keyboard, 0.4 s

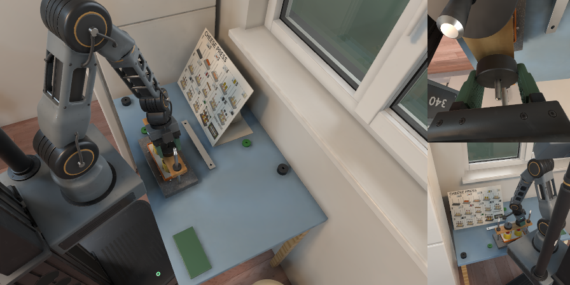R -129 797 548, 16 95 -28, 88 0 48, 54. Base. Camera 965, 2 81 59, 100 -3 0

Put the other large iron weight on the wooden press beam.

> d1 f7 x10
